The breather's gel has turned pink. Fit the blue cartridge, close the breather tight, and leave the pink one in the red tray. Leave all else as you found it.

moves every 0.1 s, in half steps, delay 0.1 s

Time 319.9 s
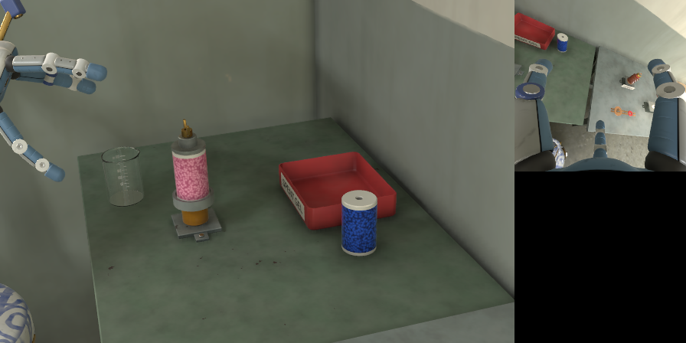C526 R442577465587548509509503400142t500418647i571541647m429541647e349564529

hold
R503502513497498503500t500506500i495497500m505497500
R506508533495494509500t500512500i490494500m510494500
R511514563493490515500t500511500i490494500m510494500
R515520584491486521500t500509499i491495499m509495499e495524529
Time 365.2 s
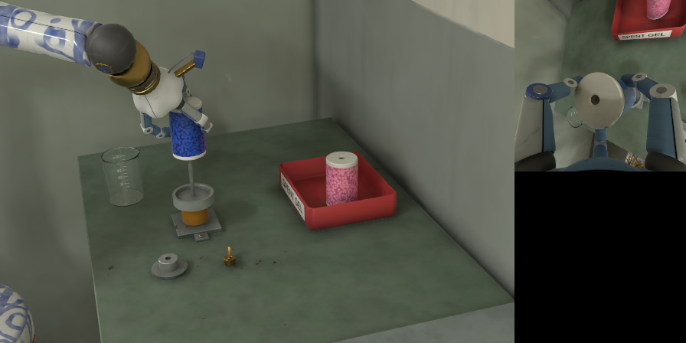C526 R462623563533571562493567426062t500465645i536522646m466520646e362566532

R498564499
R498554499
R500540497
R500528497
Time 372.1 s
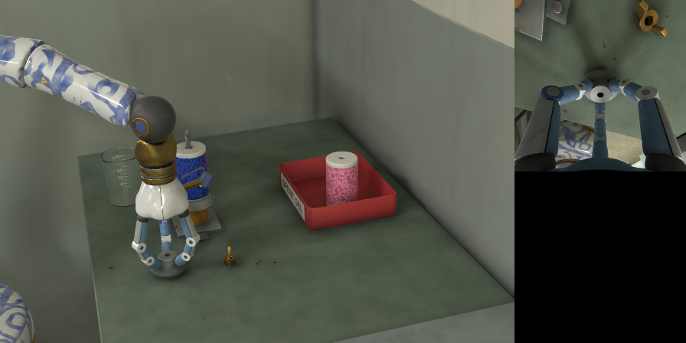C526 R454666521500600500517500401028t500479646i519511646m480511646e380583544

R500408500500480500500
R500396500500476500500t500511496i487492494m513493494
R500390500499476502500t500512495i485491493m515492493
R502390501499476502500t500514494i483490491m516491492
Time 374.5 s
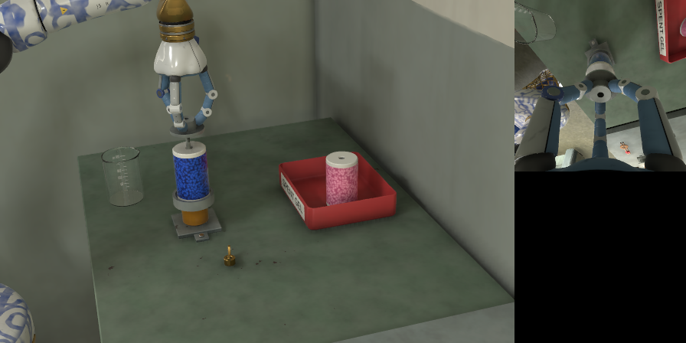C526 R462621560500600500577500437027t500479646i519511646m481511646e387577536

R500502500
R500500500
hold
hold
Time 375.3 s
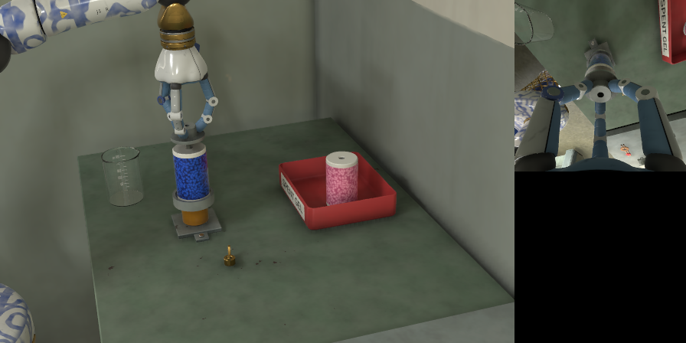C526 R462624560500600500577500437027t500479646i519511646m481511646e386578537

R498522499
R500520500
hold
hold
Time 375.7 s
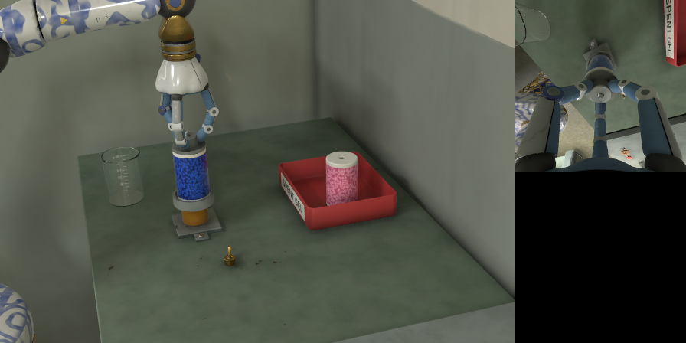C526 R462629560500600500577500437027t500479646i519511646m481511646e385578539

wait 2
R500504500t500511495i485489492m516492492
Rt500498502i497495500m505498500
Rt500475507i518509506m481512507
Rt500455505i535520506m465521505
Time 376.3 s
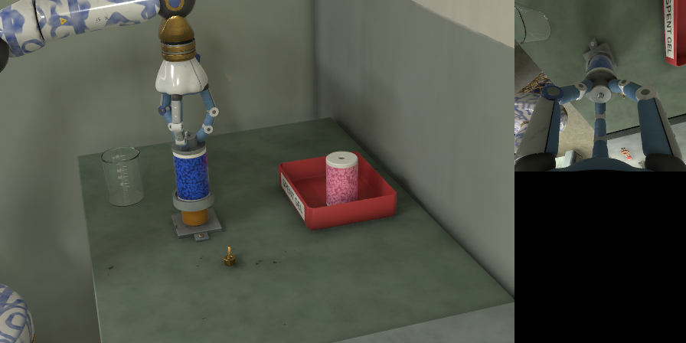C526 R462629560500600500577500437028t500478646i519511646m481511646e385578539

Rt500447500i547528500m459523501
Ri534520498m467518497
Rt500480495i523514494m477513495
hold
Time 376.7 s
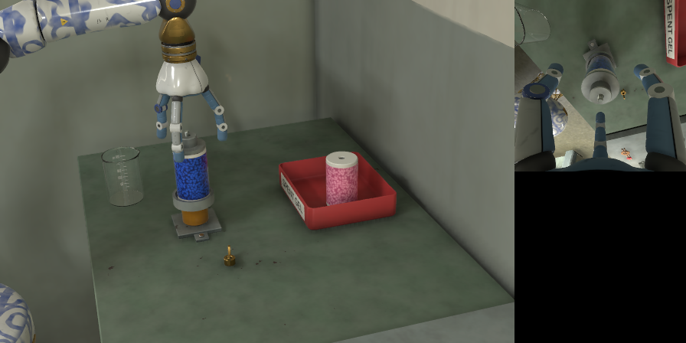C526 R462629560500600500577500437123t500427650i560534651m443533651e385579539

Rt500495498m493504497
Rt500497499
R500492500t500509499i497498499m503498499
R500474500t500513500i491495500m508495500
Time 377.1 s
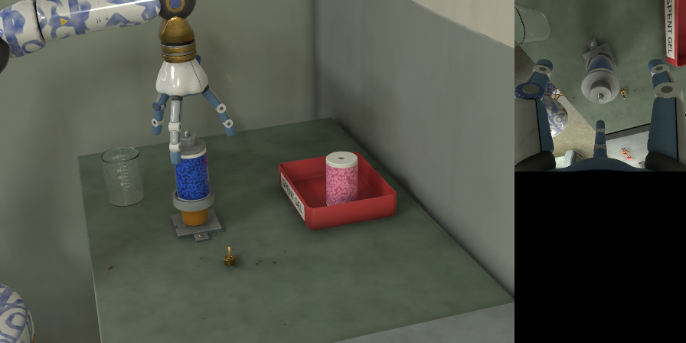C526 R462629560500600500577500437142t500418647i571541647m430541647e385579539

R500456497500498500500t500512500i490495500m510494500
R501440496500492500500t500508500i491495500m510494500
R509440482500484500500t500506499i492495499m509494499
R526456452499478502500i492495499m510494499
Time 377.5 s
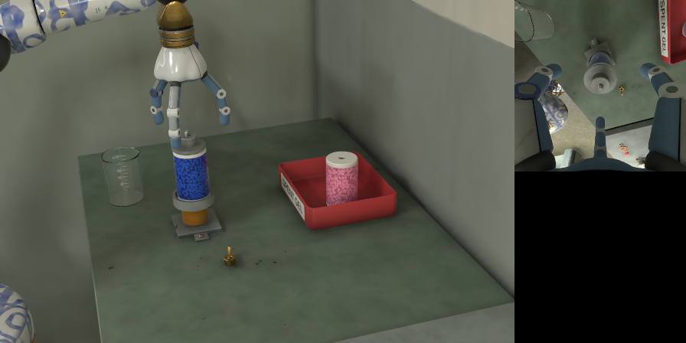C526 R462623560500600500578500438124t500431647i561536647m439535647e387577537

R540474422500476503500t500505500i491495499m510494500
R548490405502476501500t500506500i490494500m511494500
R548504402500474500500t500508500i489494500m511494500
R546518408500472500500t500508500i489494500m511494498
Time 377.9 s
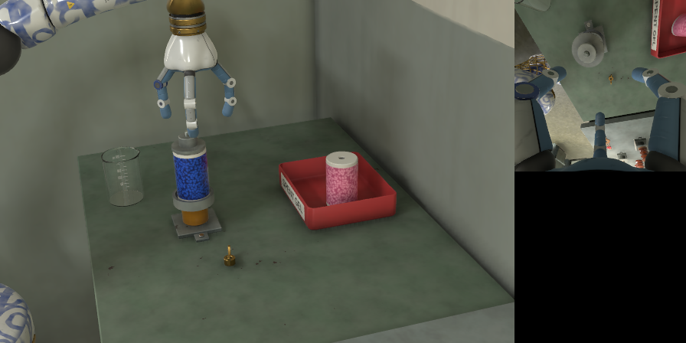C526 R470615546500600500588500453100t500439647i550529646m452527646e393574530

R544538417500470500500t500508500i490494497m511494494
R533564434500468500500t500508500i490494492m510494490
R523588452498468499500t500508500i490494489m511494489
R513598474498472499500t500510497i490494489m504498494
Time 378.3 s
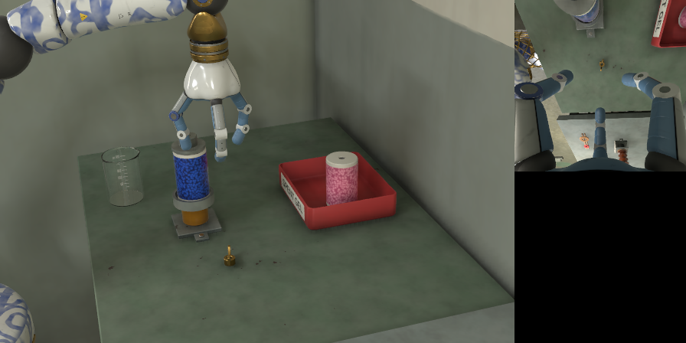C526 R479623528499600501596501473072t500449646i536521643m467519641e399574526

R506604489498474499500t500512492i496498494m504498496
R501608496498476499500t500512489i496498497
R498604499500476500500t500511490i501500500m499500500
R499594502500478500500t500506499i496498498m503498498
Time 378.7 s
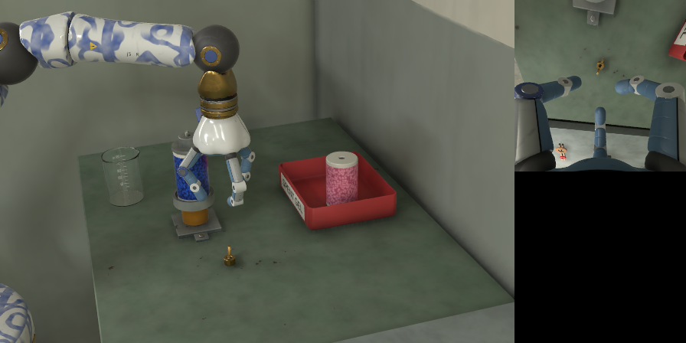C526 R481644525500600500600500492051t500463639i528516633m473516633e400578529

R499582502500484500500t500495504i500500499m501499499e508516509
R500560500500492500500t500498501i499499500
R501536498t500503495
R500516500t500504496i496498499m504498499
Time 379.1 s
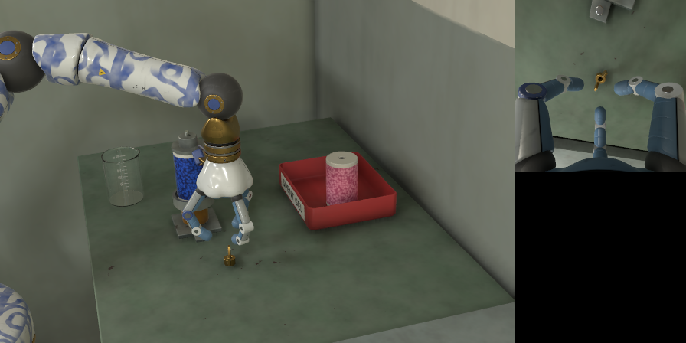C526 R480662525499600500600501504047t500465638i526515632m474515632e402582531

Rt500500498i499500500m500500501
Rt500500499i498499499m502499500
Rt500502498i502501500m498501500
R500504500
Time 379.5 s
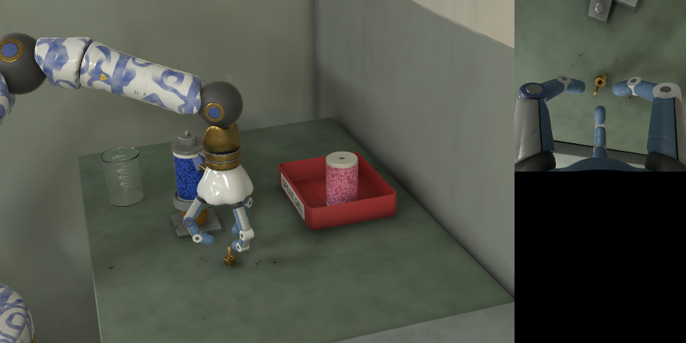C526 R480664525500600500600500504043t500468634i524514632m475514633e402583532

R500520500
R500534500
R500538500
R498536499
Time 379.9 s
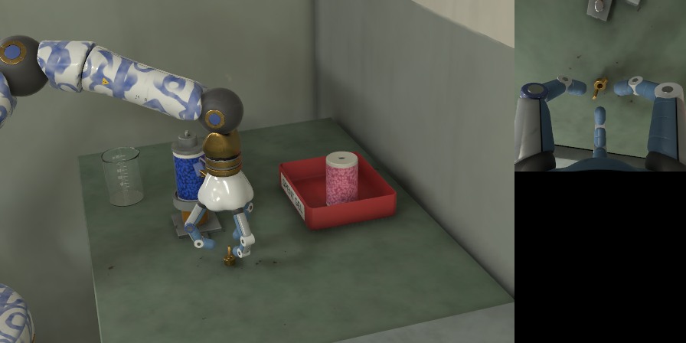C526 R480667525500600500600500504044t500470632i526515632m474515632e403584533

R500532500500500497500
R500524500
R500512500
R498504499
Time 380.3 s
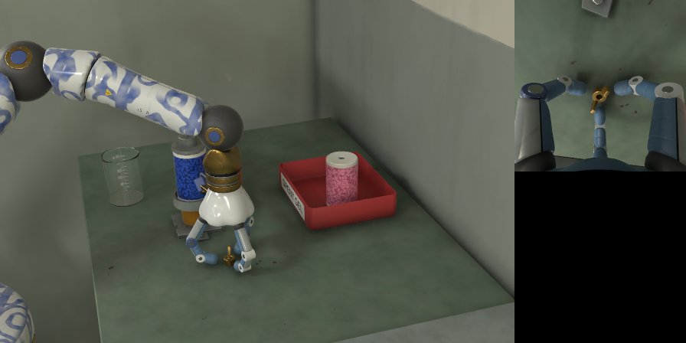C526 R481674525501600500600499504044t500470632i526515632m474515632e403587534

hold
hold
Rt500505500i497498500m503498500
Rt500506500i496498500m504498500
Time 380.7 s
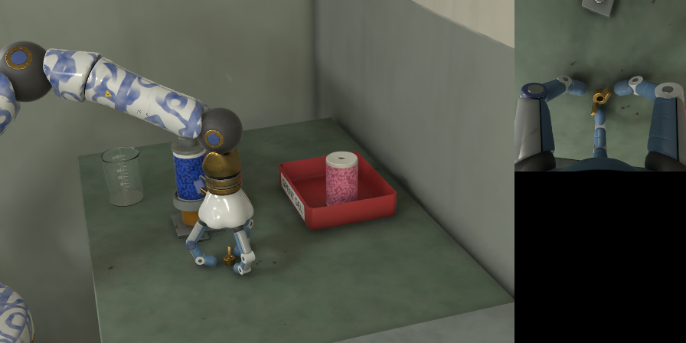C526 R480675525501600500600499504044t500470632i526515632m474515632e403587534

hold
Rt500503500i496498500m504498500
Rt500503500i496498500m504498500
Ri496498500
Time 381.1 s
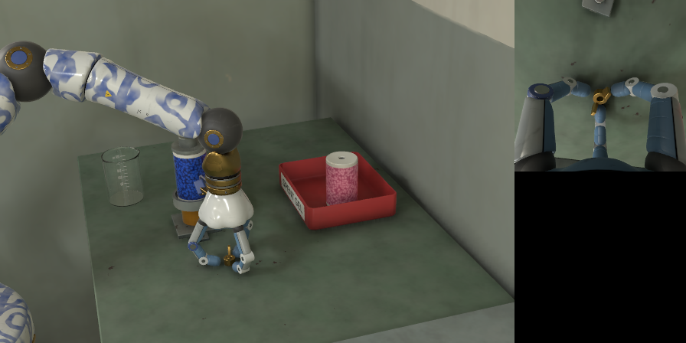C526 R480675525501600500600499504033t500476632i521513632m479512632e403587534

Rt500503500i496498500m504498500
Rt500503500i496498500m504498500
Rt500503500i496498500m504498500
Rt500503500i496498500m504498500
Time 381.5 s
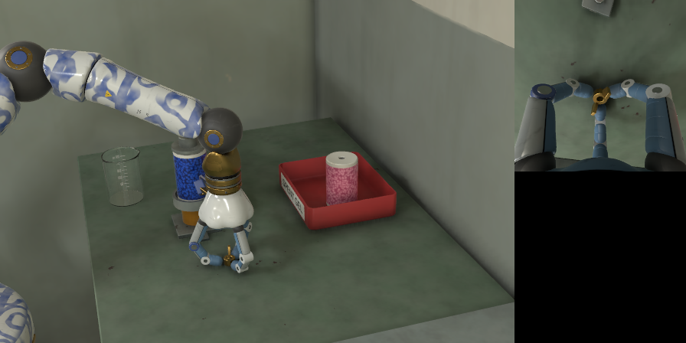C526 R480675525501600500600499504024t500480632i517510632m483510632e403587534

Rt500504500i496497500m504498500
Rt500504500i496497500m504497500
Rt500499500i496497500m504497500
Rt500501499i498498499m501499499
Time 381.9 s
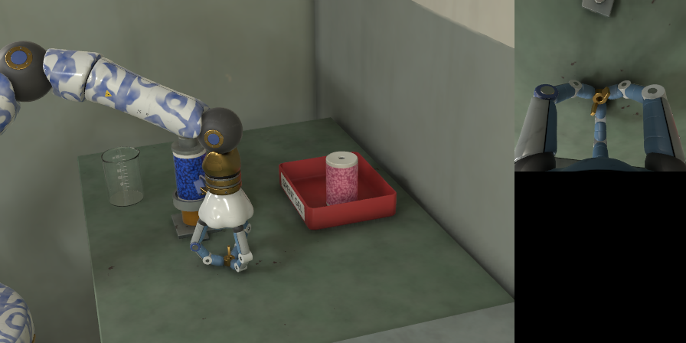C526 R480675525501600500600499504017t500483633i514508633m486508633e403587534

Rt500503497i496497496m504498496
Rt500506496i494496495m506497495
R500492500
R500470500
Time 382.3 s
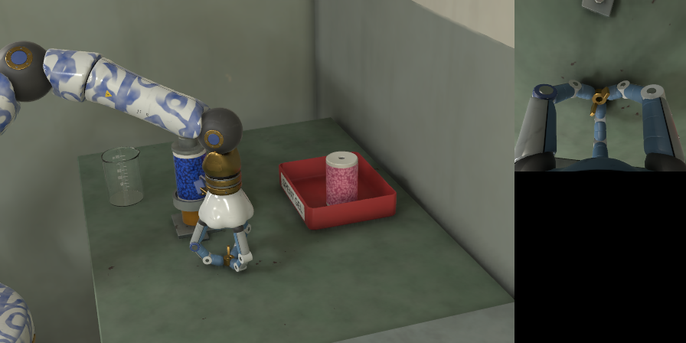C526 R480675525501600500600499504015t500483632i513508632m487507632e403587534

R500444500
R500418500
R500402500
R500392500
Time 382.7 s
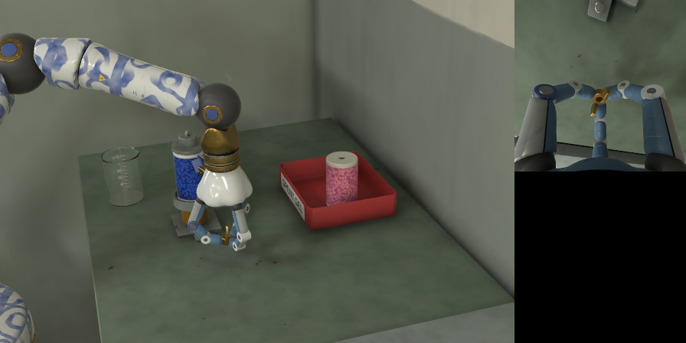C526 R480662525501600500600499504015t500483632i513508632m487508631e401583533

R499390502
R499388504
R495392509
R488394524
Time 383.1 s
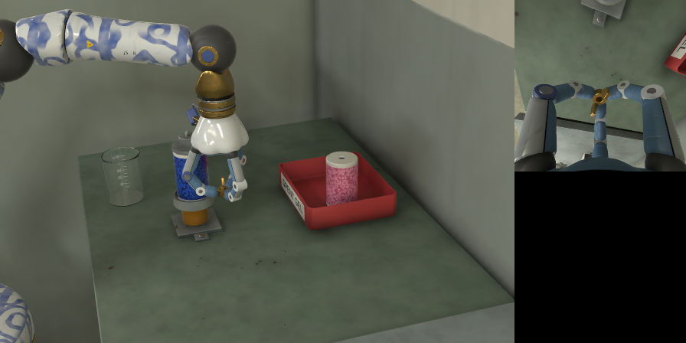C526 R480639526501600500600499504015t500483632i513508632m487508631e398576528

R479406542
R468426565
R460450581
R453474593e472498516
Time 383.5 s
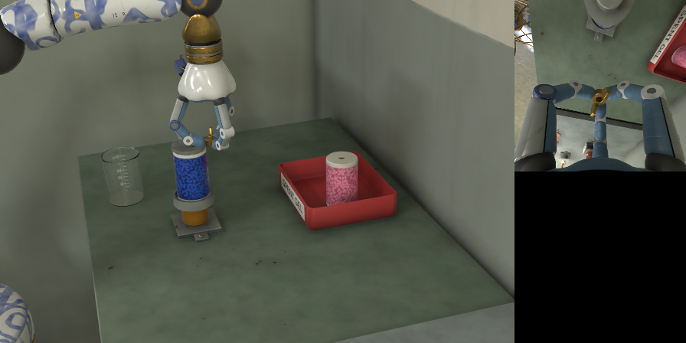C526 R475621536501600500600499504015t500483632i513508632m487508631e396573527

R452494595e471502520
R455506587e473506524
R462512575
R475520550
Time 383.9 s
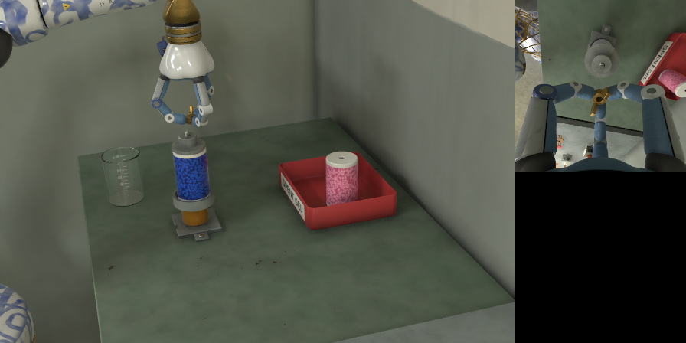C526 R465620555501600500600499504015t500483632i513508632m487508631e389573531

R487522526
R495512509
hold
hold
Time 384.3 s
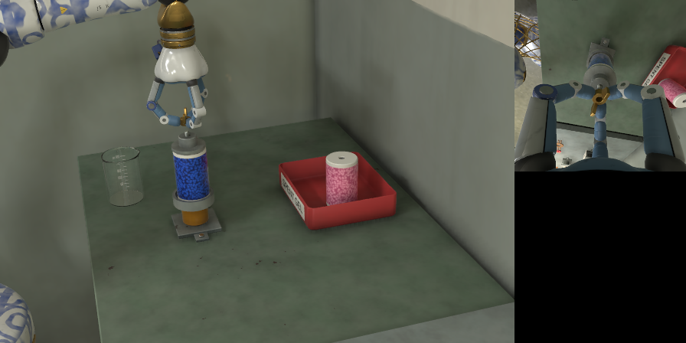C526 R463623560500600500600500504015t500483632i513508632m487508631e387575534

hold
R500508500
R500516500t500504498i494496495m504496497
R500518500
R500516500
